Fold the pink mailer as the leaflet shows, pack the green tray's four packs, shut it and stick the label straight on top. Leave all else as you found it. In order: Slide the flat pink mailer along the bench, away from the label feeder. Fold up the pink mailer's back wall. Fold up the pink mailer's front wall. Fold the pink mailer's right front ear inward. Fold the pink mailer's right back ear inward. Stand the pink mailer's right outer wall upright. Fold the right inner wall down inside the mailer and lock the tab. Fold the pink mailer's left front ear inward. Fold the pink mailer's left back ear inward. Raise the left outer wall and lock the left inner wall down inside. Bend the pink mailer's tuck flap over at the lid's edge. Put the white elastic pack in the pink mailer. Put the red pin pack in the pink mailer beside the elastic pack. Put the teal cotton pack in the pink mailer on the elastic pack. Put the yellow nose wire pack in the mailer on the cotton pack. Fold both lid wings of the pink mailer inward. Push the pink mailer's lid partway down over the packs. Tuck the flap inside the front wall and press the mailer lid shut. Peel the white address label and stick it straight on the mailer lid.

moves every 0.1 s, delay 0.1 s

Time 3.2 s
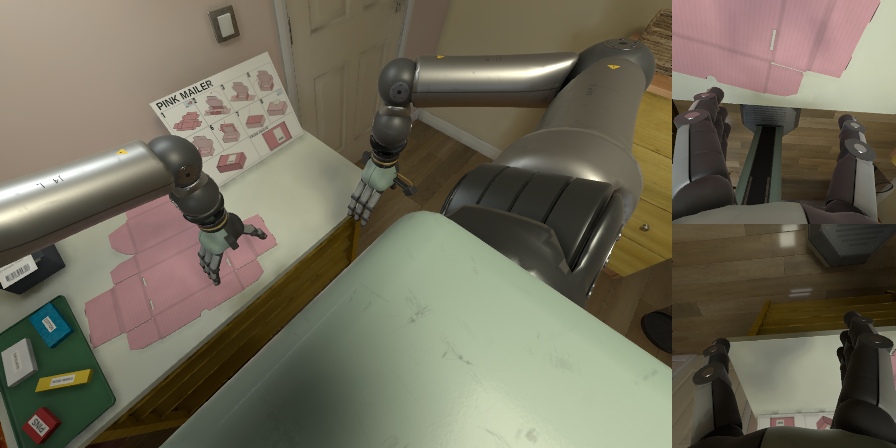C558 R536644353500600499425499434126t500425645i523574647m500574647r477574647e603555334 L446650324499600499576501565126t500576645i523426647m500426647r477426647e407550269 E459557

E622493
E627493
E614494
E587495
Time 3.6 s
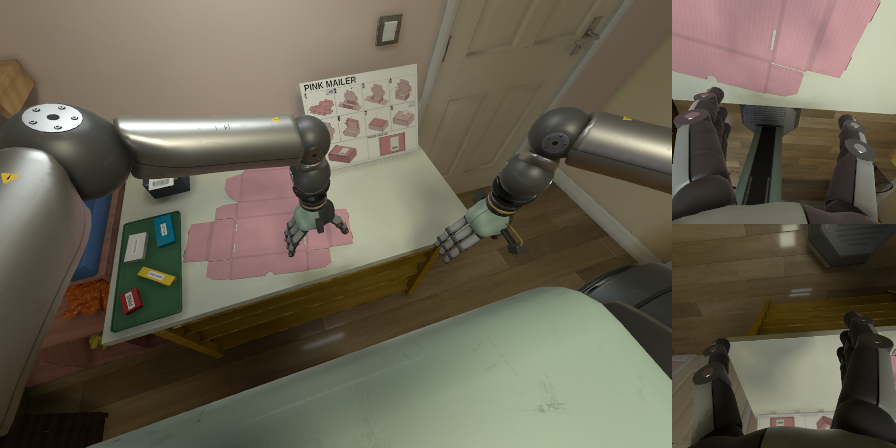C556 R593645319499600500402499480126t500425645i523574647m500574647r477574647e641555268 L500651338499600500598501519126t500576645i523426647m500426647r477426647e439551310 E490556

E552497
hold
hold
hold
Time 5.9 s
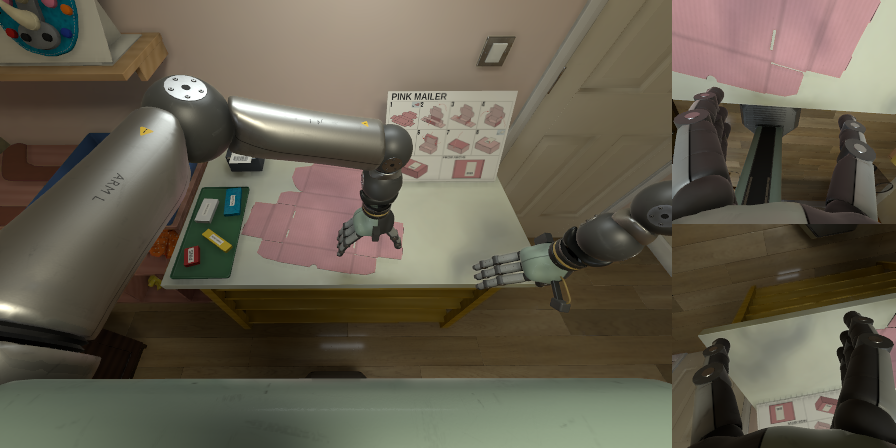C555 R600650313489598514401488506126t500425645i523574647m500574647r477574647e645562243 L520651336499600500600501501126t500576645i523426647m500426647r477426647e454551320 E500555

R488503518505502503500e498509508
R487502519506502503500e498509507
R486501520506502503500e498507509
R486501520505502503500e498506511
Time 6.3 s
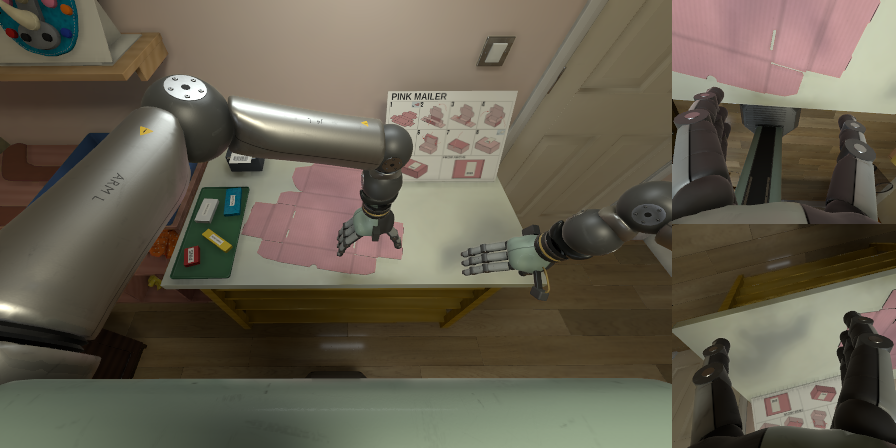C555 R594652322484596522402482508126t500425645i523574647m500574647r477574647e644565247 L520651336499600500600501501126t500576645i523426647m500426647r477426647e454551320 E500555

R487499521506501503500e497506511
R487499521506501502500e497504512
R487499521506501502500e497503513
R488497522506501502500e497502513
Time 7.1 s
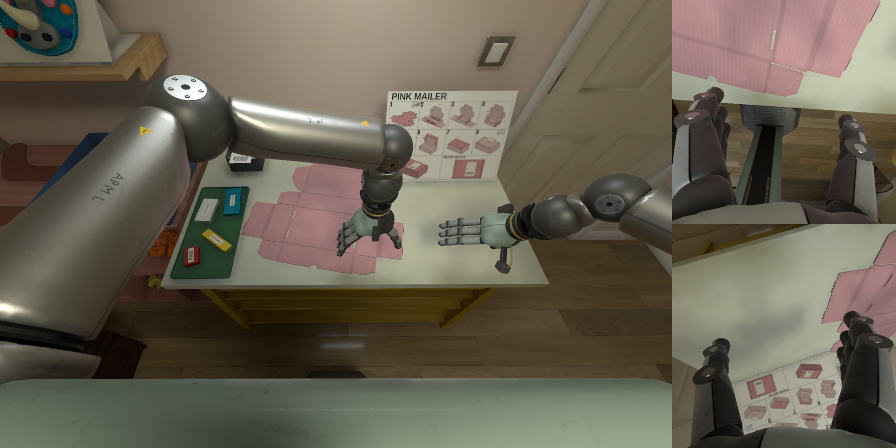C555 R584651342479591536403475507126t500425645i523574647m500574647r477574647e641566257 L520651336499600500600501501126t500576645i523426647m500426647r477426647e454551319 E500555

R493494517505500500500e497496512
R495494517505501500500e497496511
R497494516504501499500e497495512
R497493514504500499500e496495512
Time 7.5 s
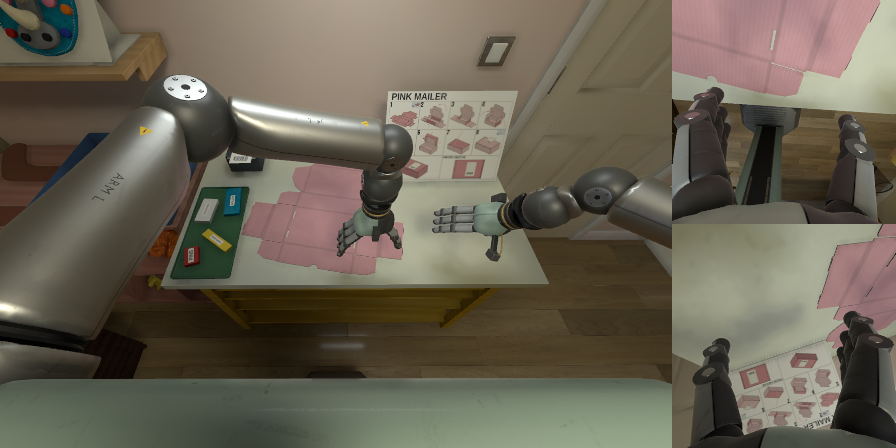C555 R582649350480588543403475506126t500425645i523574647m500574647r477574647e640564262 L520651336499600500600501501126t500576645i523426647m500426647r477426647e455551319 E500555

R498493513504500499500e498496508
R499494511504500498500e498494508
R499494509503500498500e499494507
R500494508503501499500e498496506
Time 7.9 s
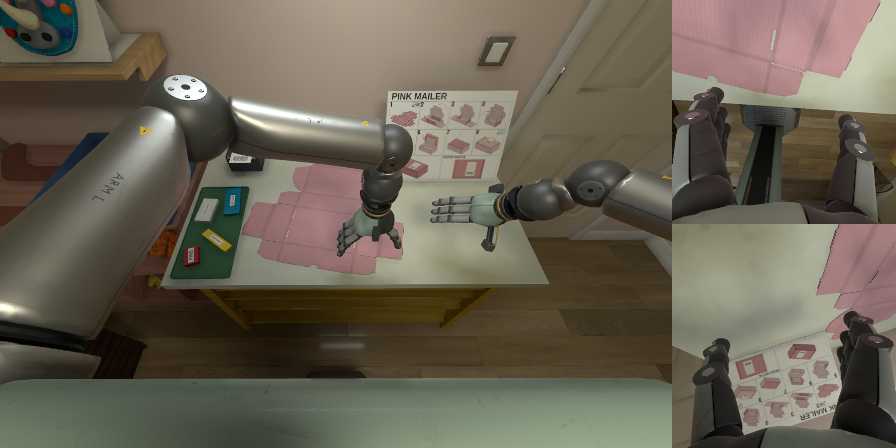C555 R582646356482586548403477504126t500425645i523574647m500574647r477574647e639561265 L520651336499600500600501501126t500576645i523426647m500426647r477426647e454551319 E500555

R500496506e499496505
R499496504501500499500
R499497502501500499500
R499498501
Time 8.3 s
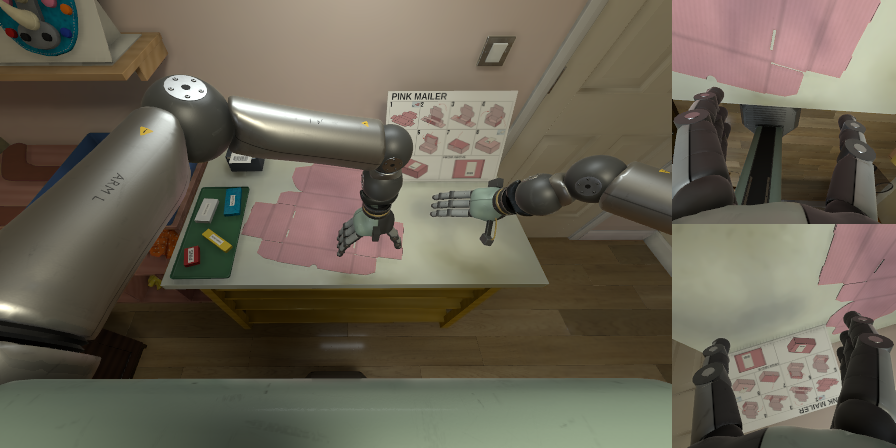C555 R582645359483585550402478505126t500425645i523574647m500574647r477574647e639560266 L520651336499600500600501501126t500576645i523426647m500426647r477426647e454551319 E500555

hold
hold
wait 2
R499498498
hold
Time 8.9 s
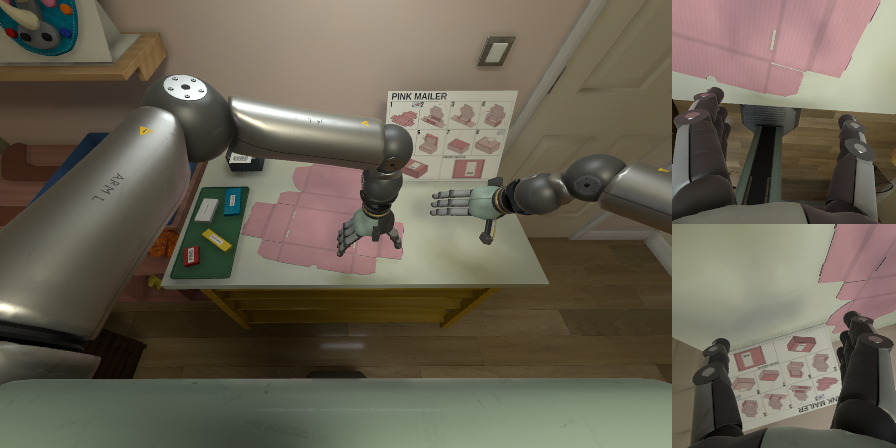C555 R582645359483585550402478505126t500425645i523574647m500574647r477574647e639560266 L520651336499600500600501501126t500576645i523426647m500426647r477426647e454551319 E500555

R499498498
hold
hold
R497499500 L497499500500498499500
R489501503t500502500i500499500m500499500r500499500 L488500509498487497500t500499500i500501500m500501500r500501500e487496503
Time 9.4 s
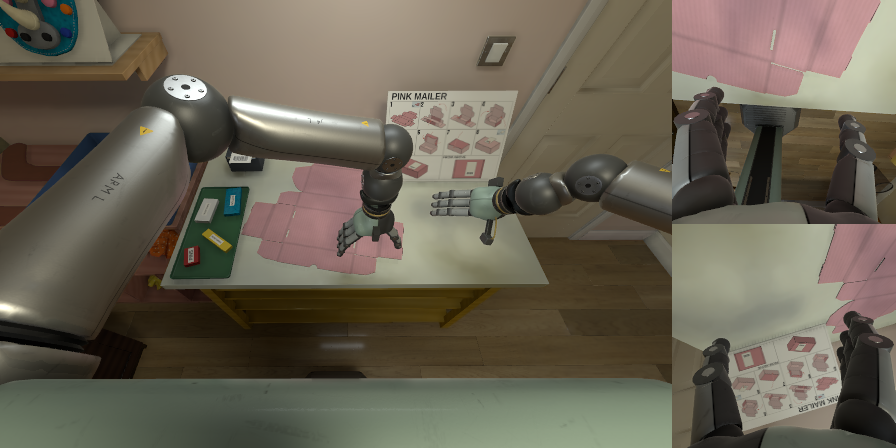C555 R582645359483585550402478505126t500425645i523574647m500574647r477574647e639560267 L520651336499600500600501501126t500576645i523426647m500426647r477426647e454551320 E500555

R480504507t500506502i500497501m500497501r500497501 L478501518496476494500t500498500i500502500m500502500r500502500e473498503
R475505510t500501500i500499500m500499500r500499500 L473502522496471492500t500497501
R474505511t500504502i500498501m500498501r500498501 L471502523496469492500t500493502i500503501m500503501r500503501
R475504510t500499499i500500499m500500499r500500499 L472502522496469493500t500499500i500501500m500501500r500501500
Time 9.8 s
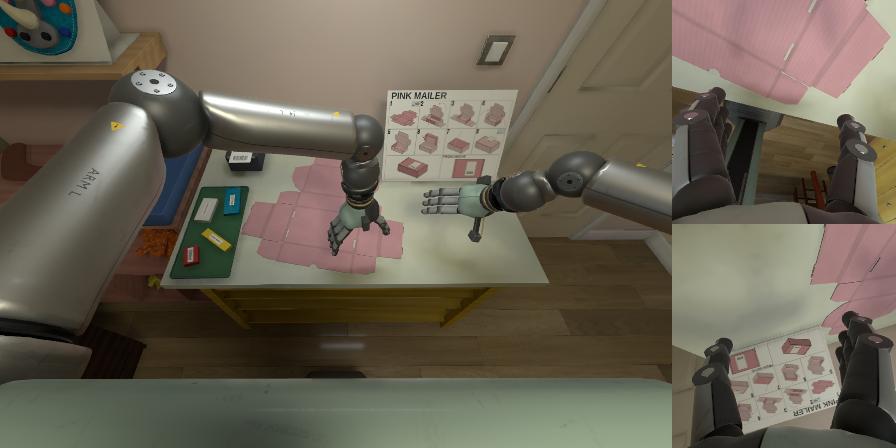C555 R574646362483585550403478505126t500428646i523572647m500572647r477572647e635562275 L511651344509600496593493536126t500573645i523428647m500428647r477428647e438552320 E500555

R477505508t500502499i500497499m500497499r500497499e487502522 L474502520495470493500t500496501i500502501m500502501r500502501
R478505508t500504501i500498500m500498500r500498500e487502521 L474501520495470492500t500502499i500500499m500500499r500500499
R477504509t500499499i500500499m500500499r500500499 L473501522496470492500t500499500i500501500m500501500r500501500
R475505509t500501499i500498500m500498500r500498500 L472503521496470492500t500493502i500504501m500504501r500504501
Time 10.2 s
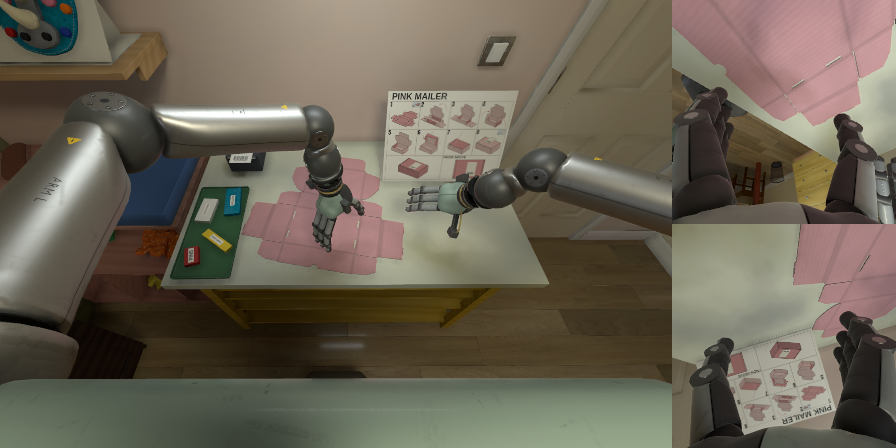C555 R564650367483585550403478505121t500430646i523569647m500569647r477569647e629565284 L500653353522597497565488575123t500571646i523430647m500430647r477430647e423559318 E500555

R476505510t500504501i500497501m500497501r500497501 L473502521496471493500t500499499i500502500m500502500r500502500
R476505509t500499499i500499500m500499500r500499500 L473502521496471493500t500499500i500501500m500501500r500501500
R477505509t500502499i500497500m500497500r500497500 L474502520496470492500t500494502i500503501m500503501r500503501
R477505509t500503500i500499500m500499500r500499500 L474502520496470492500t500500499i500501499m500501499r500501499
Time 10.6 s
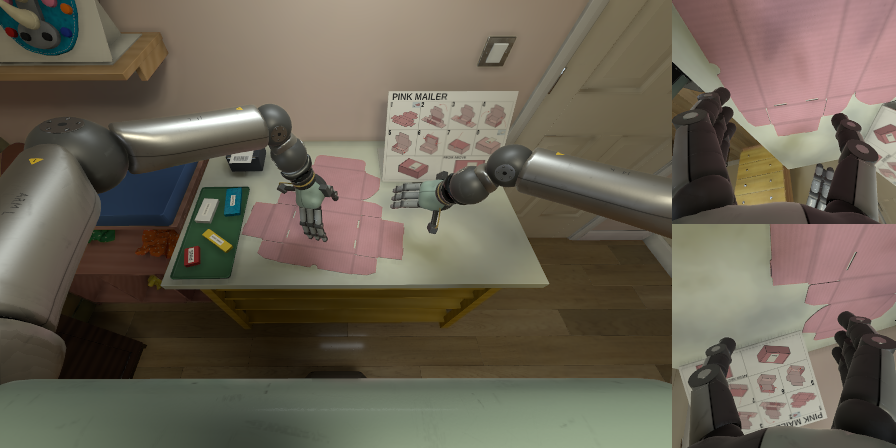C555 R554652371483585550402478505118t500431646i523567647m500567647r477567647e623568291 L489655363533594503524488596118t500568646i523432647m500432647r477432647e410565313 E500555

R477504509t500511502i500495501m500495501r500495501 L474501520496470493500t500498500i500501500m500501500r500501500
R477504509501500500500t500501500i500498500m500498500r500498500 L474502520496470493500t500491501i500505501m500505501r500505501
R476505509t500499500i500499500m500499500r500499500 L474502520496470492500t500501498i500501499m500501499r500501499
R477506509t500507501i500496501m500496501r500496501 L474502520496471492500t500502499i500499500m500499500r500499500
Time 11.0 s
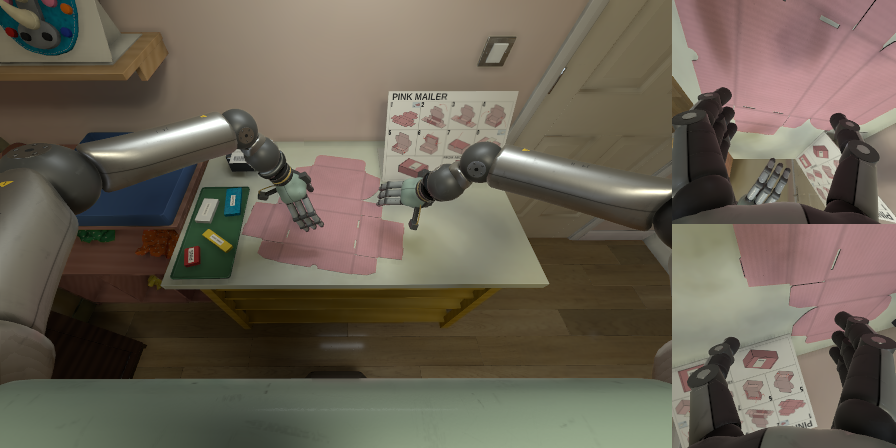C555 R544655376484585550402478505110t500436646i523564647m500564647r477564647e615571298 L478656373539591514477495597109t500563647i523436648m500436648r477436648e400570308 E500555

R477506509t500500499i500499499m500499499r500499499e479504516 L474502520496471493500t500497500i500502500m500502500r500502500
R478508509t500499499i500501499m500501499r500501499e478504516 L474502520496470493500t500501499i500501499m500501499r500501499
R481511509t500505500i500498500m500498500r500498500 L475502521496470492500t500497500i500502500m500502500r500502500
R486516508t500500499i500499500m500499500r500499500 L476502520496470492500t500502498i500499499m500499499r500499499
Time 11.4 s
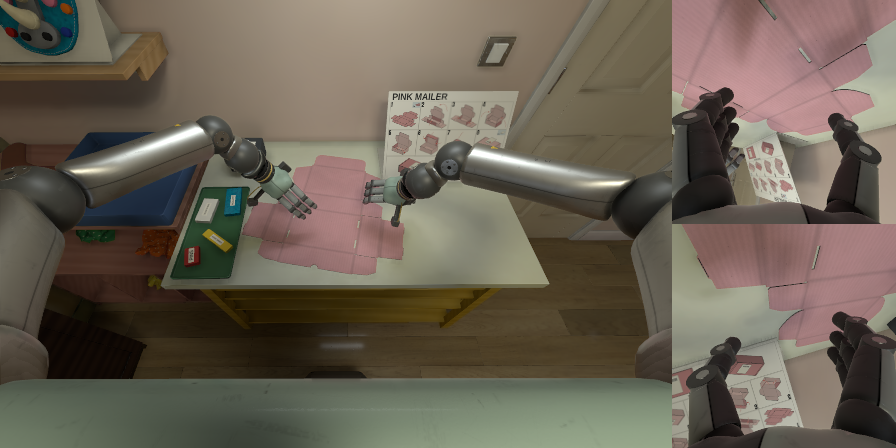C555 R535657379483585551403478504107t500437646i523562647m500562647r477562647e608572303 L468657381540588525441504581108t500563646i523437647m500437647r477437647e396574304 E500555

R492520506t500503500i500497500m500497500r500497500 L476503520496470493500t500500499i500502500m500502500r500502500
R497524504t500509501i500494501m500494501r500494501 L476507521496470493500t500498500i500502500m500502500r500502500
R500522503t500499500i500501500m500501500r500501500 L479513521496472493500t500500499i500501500m500501500r500501500
R501514501t500497499i500502499m500502499r500502499 L486526516497481495500t500498500i500501500m500501500r500501500
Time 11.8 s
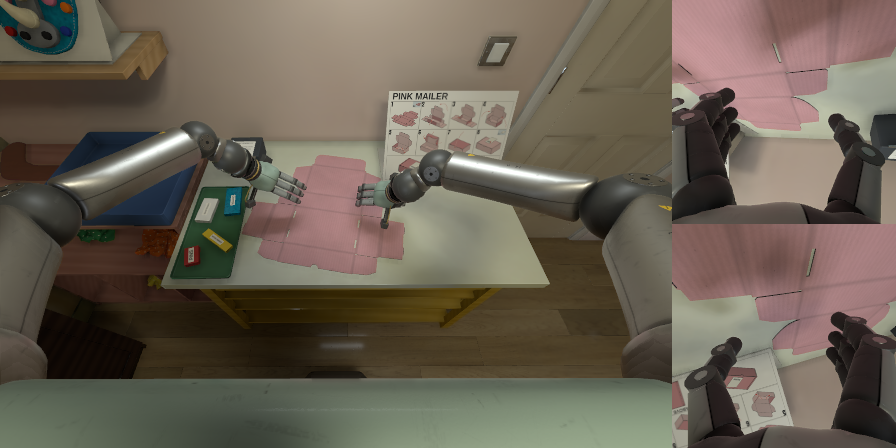C555 R531668383484585550402478505098t500443646i523558647m500558647r477558647e601578306 L456659392535585539410518541107t500563645i523438647m500438647r477438647e395580301 E500555

L494534510499491498500t500492502i500504501m500504501r500504501e518514505
Rt500497499 L499523504t500499500i500501500m500501500r500501500
Lt500502500
Lt500504499
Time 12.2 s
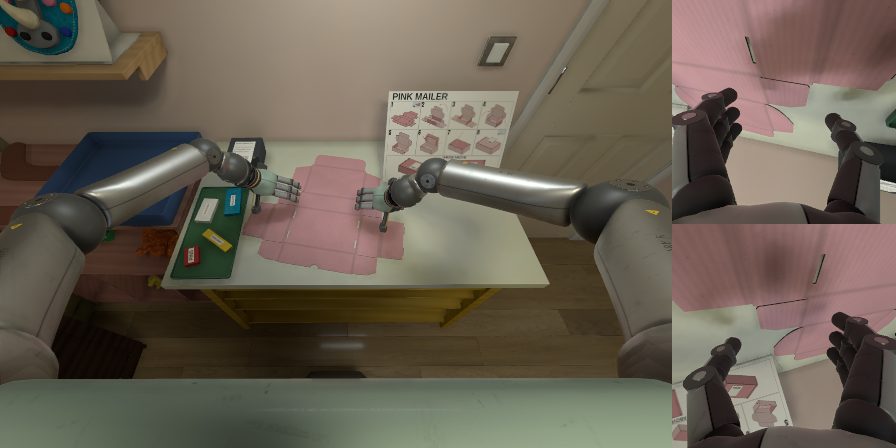C555 R531670383483585551403478505105t500438645i523561646m500561646r477561646e601579305 L453671396532585541407522528101t500559646i523440647m500440647r477440647e399584302 E500555

hold
hold
hold
R501499500
L501498498
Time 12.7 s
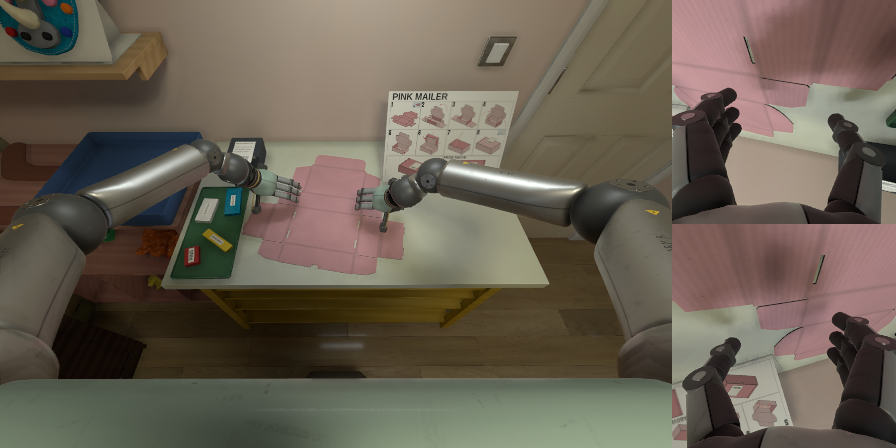C555 R531670383483585551403478505105t500438645i523561646m500561646r477561646e601579306 L453670396532585542407522528106t500563645i523439647m500439647r477439647e399584302 E500555

R501499500
hold
hold
R500500498
R500504498e498504501 L501504499e503505502
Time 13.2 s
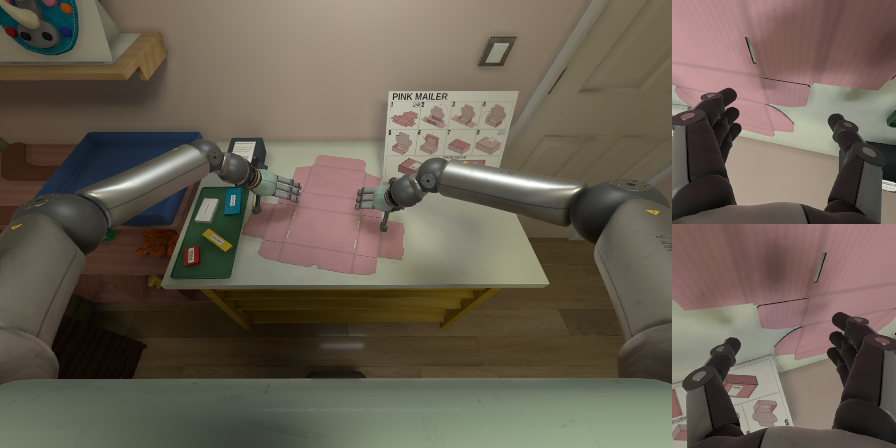C555 R531670384483585551403478504105t500438645i523561646m500561646r477561646e601579306 L453670396532585542407522528106t500563645i523439647m500439647r477439647e399584302 E500555

R501510499e498510502 L501510499e503512502
R500512499e498514501 L500512499e503515501
R500509499e498511501 L500508500e503510501
hold
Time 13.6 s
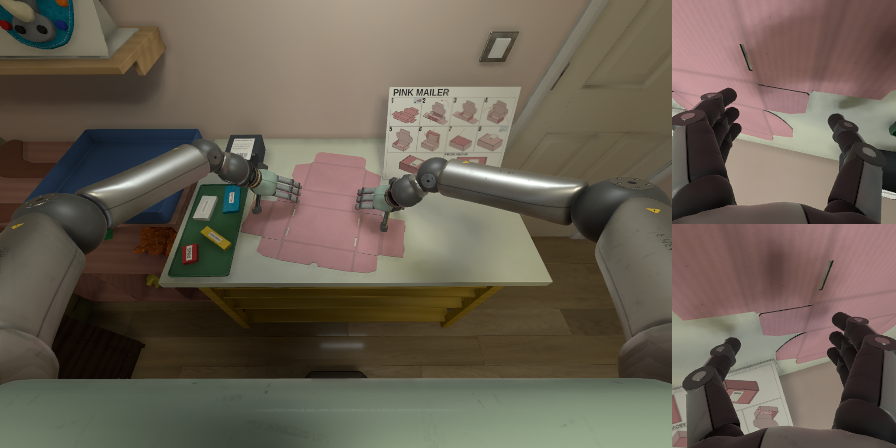C555 R531670383483585551403478504105t500438645i523561646m500561646r477561646e601579306 L453670396532585542407522528106t500563645i523439647m500439647r477439647e399584302 E500555

hold
L500498498
hold
hold
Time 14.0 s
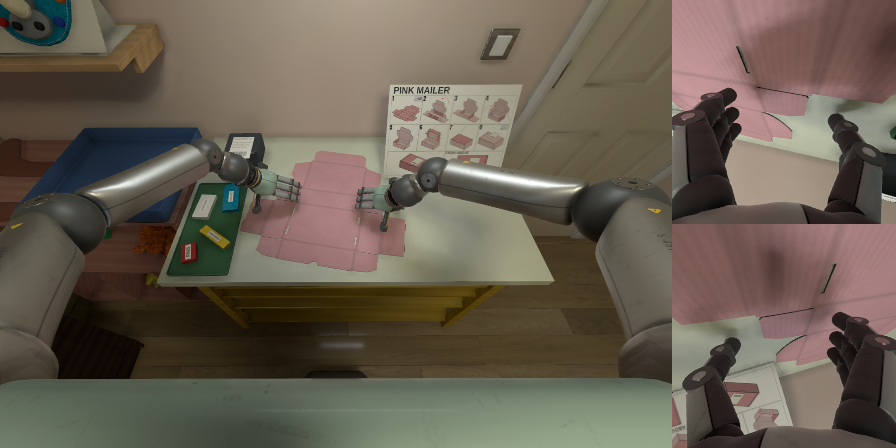C555 R531670383483585551403478504105t500438645i523561646m500561646r477561646e601578306 L453670396532585542407522528106t500563645i523439647m500439647r477439647e398584302 E500555

R500500499 L500500499
R500502499 L500502498
R500504498 L500504498
R500505498 L501504498
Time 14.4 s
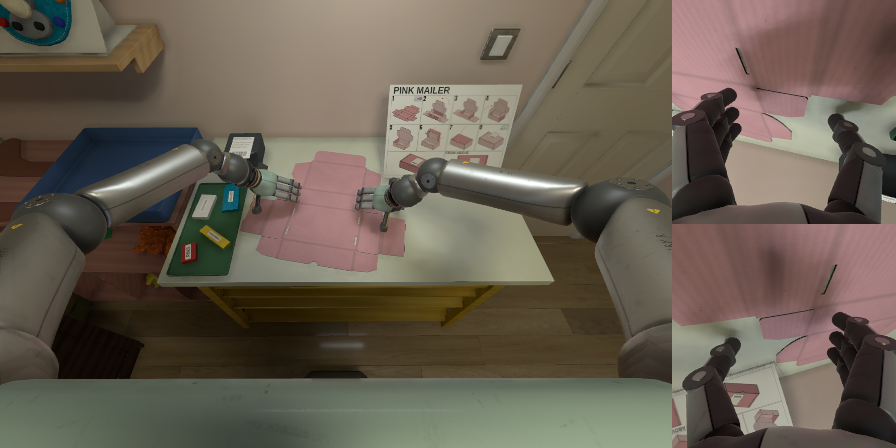C555 R531670383483585551403478505105t500438645i523561646m500561646r477561646e601579306 L453670396532585541407522528106t500563645i523439647m500439647r477439647e399584302 E500555

R500504498 L501504498
R500499499 L500499499
hold
hold
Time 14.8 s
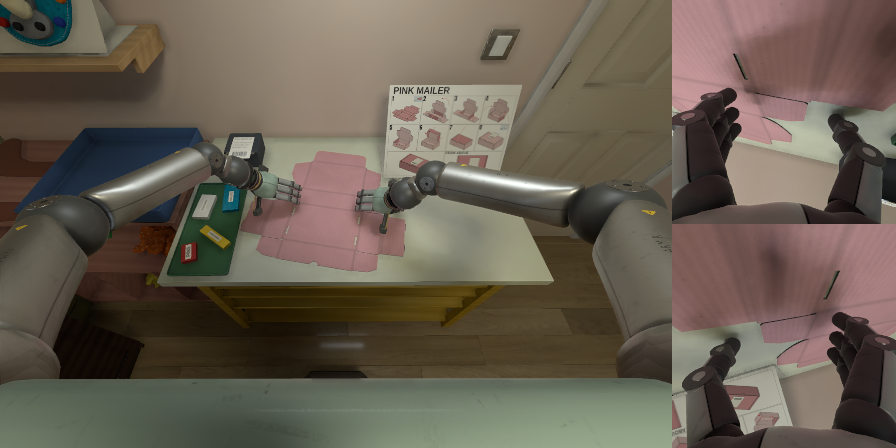C555 R531672383484585551402479504105t500438645i523561646m500561646r477561646e601579306 L453672396532585542407522528106t500563645i523439647m500439647r477439647e399585302 E500555

R501499499
hold
hold
hold
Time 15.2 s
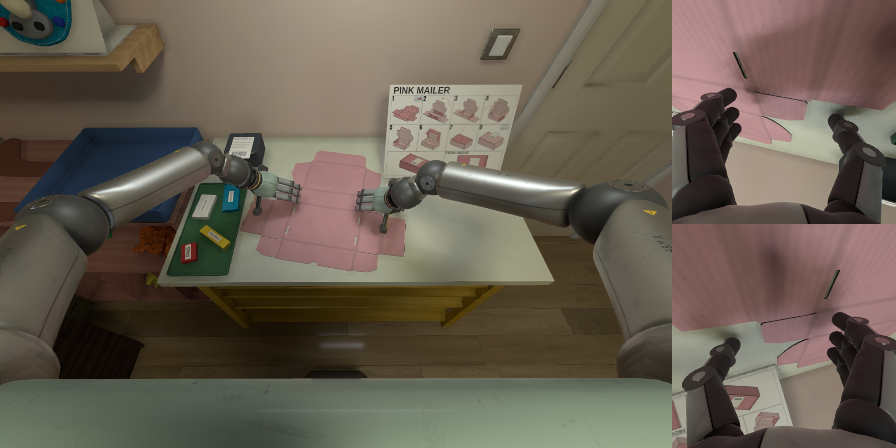C555 R531672383483585551402478504106t500438645i523561646m500561646r477561646e601579306 L453672396532585542407522528106t500563645i523439647m500439647r477439647e399585302 E500555

L501500498
L501502498501499500500
L500503498
L500499499500500500500
hold
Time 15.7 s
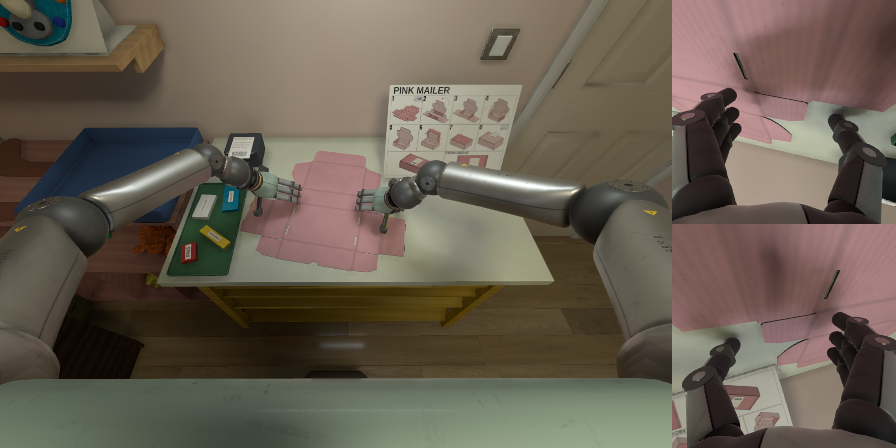C555 R531672383483585551402478504106t500438645i523561646m500561646r477561646e601579306 L453672396532585543406521528106t500563645i523439647m500439647r477439647e399585302 E500555

L500499499
hold
hold
hold
R498499493 L499499493
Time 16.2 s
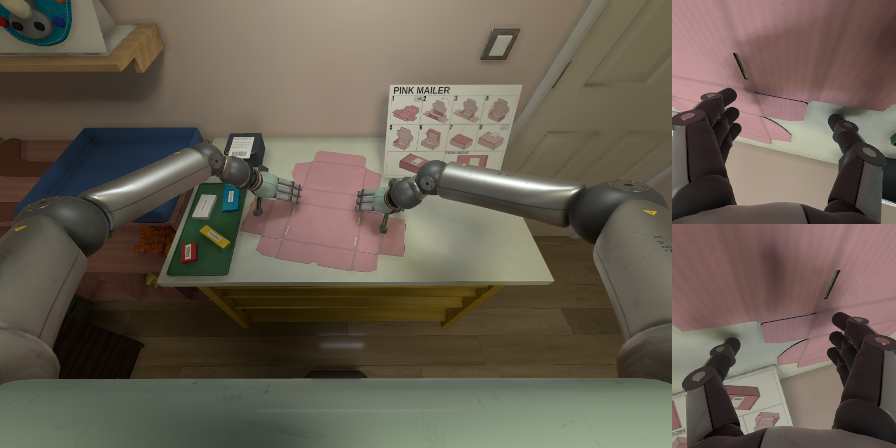C555 R531672383484585551402478505106t500438645i523561646m500561646r477561646e601579306 L453672396532585542406522528106t500563645i523439647m500439647r477439647e399585302 E500555

R497500487 L498500486
R498500483500499500500 L498500481
R499501480500498500500 L499500479500499500500
R503501476500497500500 L502501474499497500500
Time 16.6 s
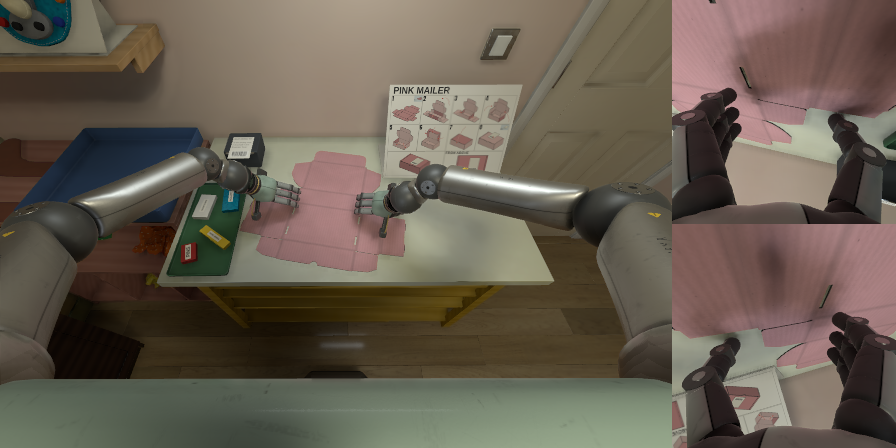C555 R530672378483585550402478503106t500438645i523561646m500561646r477561646e604580304 L453672390532585542406521528106t500563645i523439647m500439647r477439647e393586297 E500555

R507501472500495501500 L505500470499496499500
R509501469500494501500 L505500468500496499500
R510501468499494500500t500499499e520496486 L505501468500496500500
R509501469499494500500e518495487 L505501468500496500500t500499500
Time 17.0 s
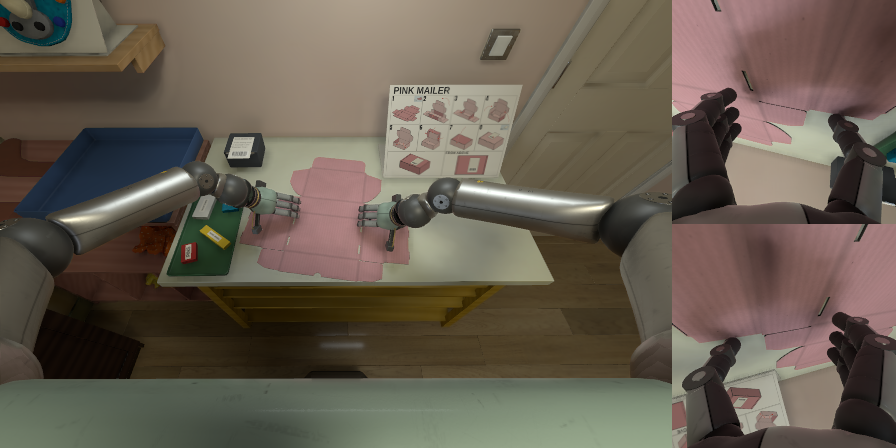C555 R532672368480584550402478497105t500438645i523561646m500561646r477561646e611580299 L454672379530585544405521523106t500563645i523439647m500439647r477439647e387587292 E500555

R509501470500494501500e518496485 L505500468499496499500
R509501470500494501500t500498500 L505500468499496499500
R509501470499494500500 L505500468500496499500
R506501476 L505500468500496499500
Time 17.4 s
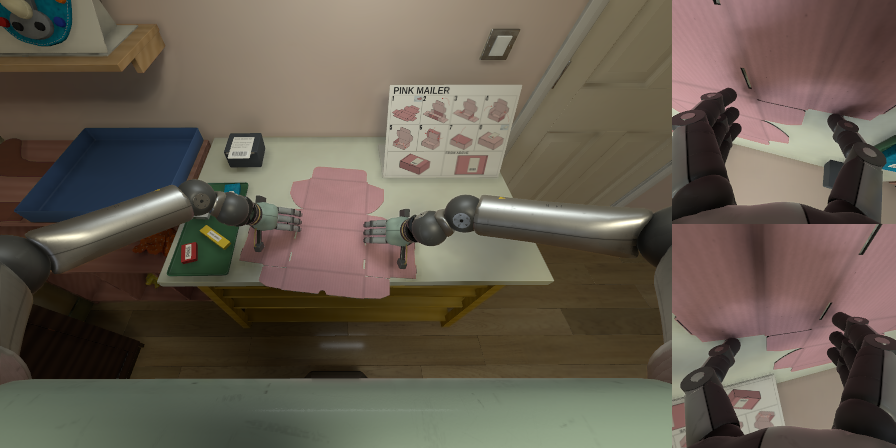C555 R536672353475585547403478487106t500438644i523561646m500561646r477561646e621577291 L457672364527585546404521517105t500562645i523439647m500439647r477439647e380588284 E500555

R502501483 L505501468499496500500
R500501491500500501500 L505501469499496500500e494500492
L505500470500496499500t500501501e494500492
L503500476
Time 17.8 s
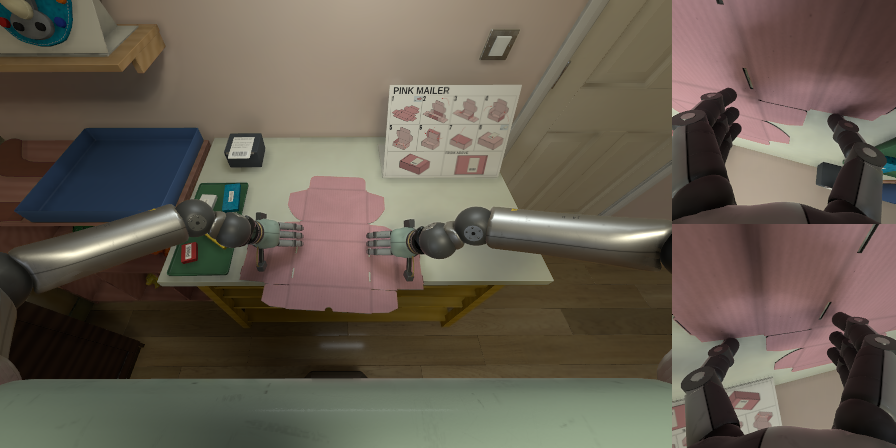C555 R537672348474585547404478485107t500436645i523561646m500561646r477561646e622577289 L459672351524585547403521511105t500562645i523439647m500439647r477439647e377589279 E500555

L502501483
Rt500500501 L501501491t500499500
Rt500501501
hold
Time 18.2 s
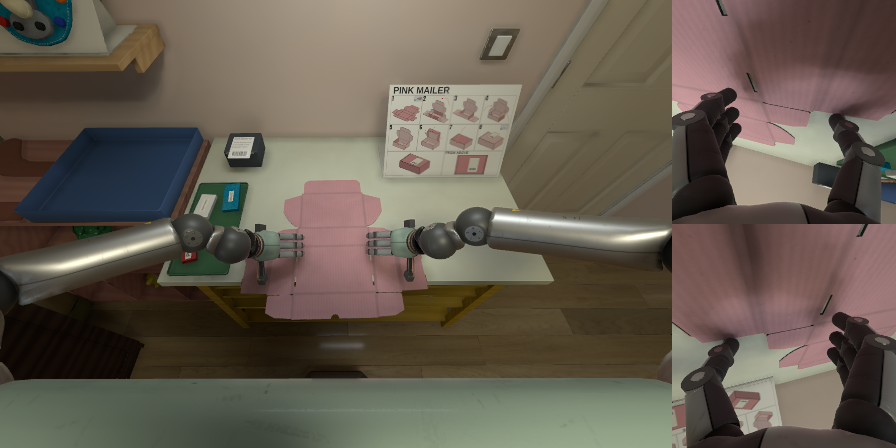C555 R537671348474585547403479485107t500437645i523561646m500561646r477561646e622577289 L459672345523585548403521510107t500564645i523439647m500439647r477439647e376588278 E500555

R500501499
R500499501499500502500t500499500i500501500m500501500r500501500 L502499499499500500500t500498500
R502491508497499506500 L508487496496499501500
R503483517495497511500 L516476492493498502500
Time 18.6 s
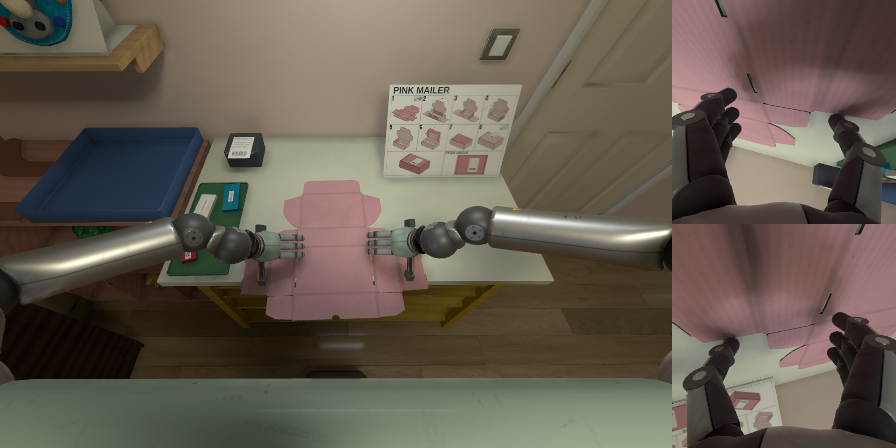C555 R538670349471585544404475485108t500436645i523562646m500562646r477562646e624576289 L461670344523586545403521509105t500562645i523439647m500439647r477439647e377588280 E500555

R505483520492495517500t500497500i500503500m500503500r500503500 L525482484489498504500
R507486518490494522500t500499500i500501500m500501500r500501500 L531495477485498507500t500501500
R509487518488494525500t500496500i500504500m500504500r500504500 L535501474484498508500e551498547
R508488517488494525500t500499500i500501500m500501500r500501500 L535502474484498508500e554485548
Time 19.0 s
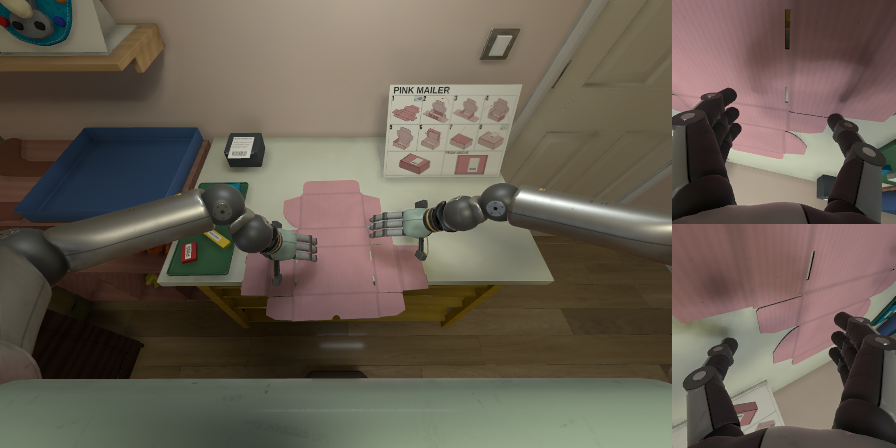C555 R540664357443577529418446484112t500434645i523564646m500564646r477564646e626573286 L473667335514595529401514503105t500563645i523439647m500439647r477439647e392589295 E500555

R506489516488493525500t500497500i500504500m500504500r500504500 L534503474484498508500e555477546
R505489515488493525500t500499500i500500501m500500501r500500501 L533504473484498508500e556475540
R505488516488493525500t500497500i500503500m500503500r500503500 L529507476485498507500e552480529
R503489516489493524500t500499500i500501500m500501500r500501500 L524510480488498505500e544485519
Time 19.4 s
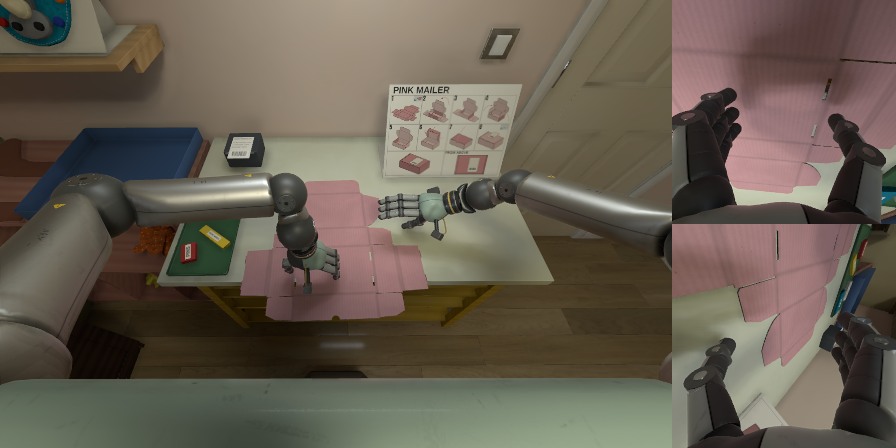C555 R542659365417554509445417490118t500431645i523567647m500567647r477567647e620578291 L486669324503600506400503498106t500563645i523439647m500439647r477439647e415579312 E500555

R496493518490494522500t500496500i500504500m500504500r500504500 L513515487493499503500e528490511
R490496519491495519500t500494500i500506500m500506500r500506500 L503517495498500501500e514492506
R490497511495497511500 L499512498506500500500e507492504
R496497503i500503500m500503500r500503500 L499504497513500500500e506490504
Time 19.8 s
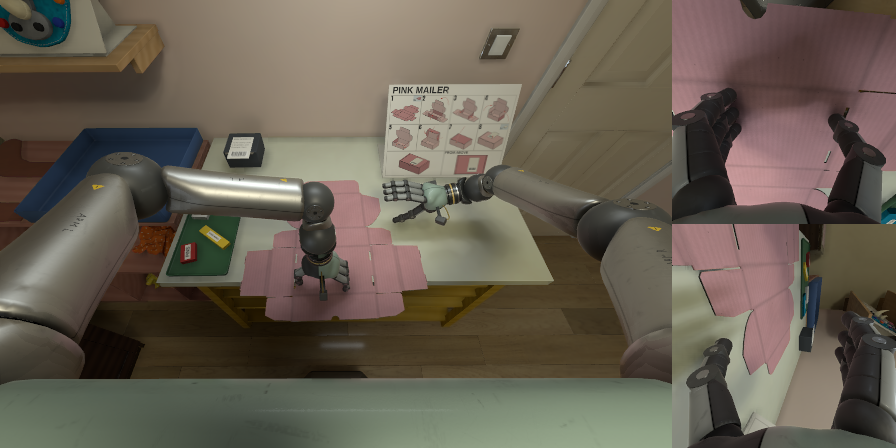C555 R539657372405531496469405499126t500426645i523573646m500573646r477573646e602585302 L490675320500600504400500496106t500563645i523439647m500439647r477439647e423575315 E500555

L499502494516500501500e508495503
L500502494515500501500
L500502496510500500500
hold
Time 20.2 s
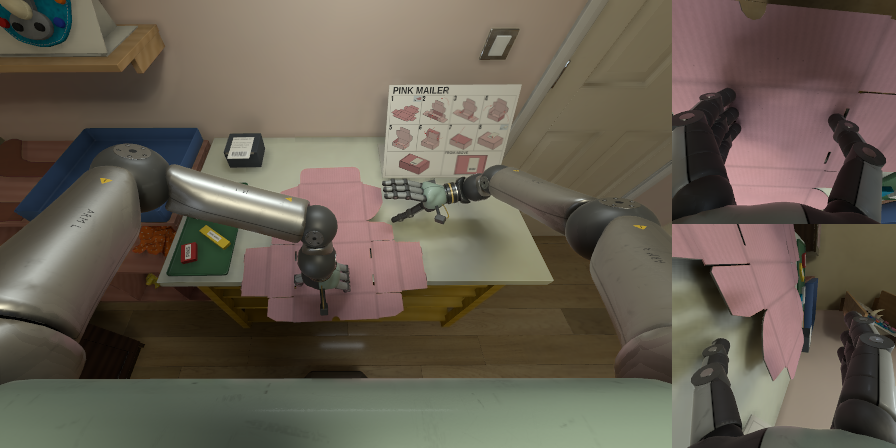C555 R539657372405531497469405499126t500425645i523574646m500574646r477574646e601585303 L490675320500597523400501496106t500563645i523439647m500439647r477439647e425574316 E500555

R498499499
L499501500
hold
Lt500499500i500501500
hold
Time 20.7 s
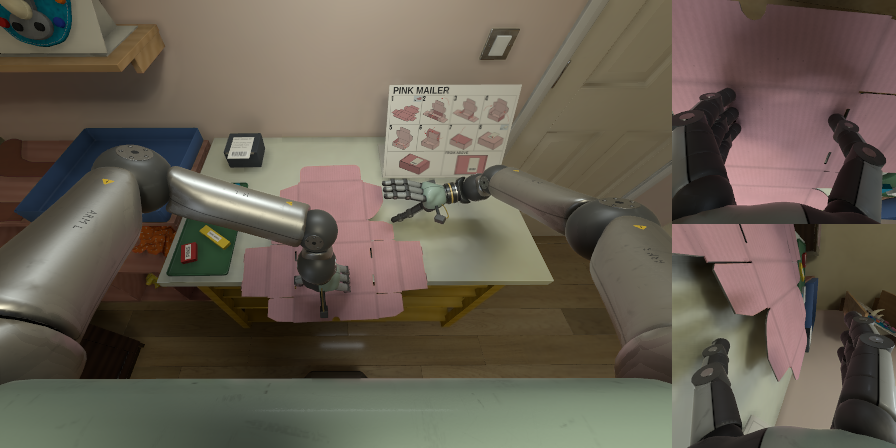C555 R539657372405531497469405498126t500424645i523574646m500574646r477574646e601585303 L490675320500597524400501496106t500563645i523439647m500439647r477439647e426574316 E500555

R498499498
hold
Lm500501500
R499498499
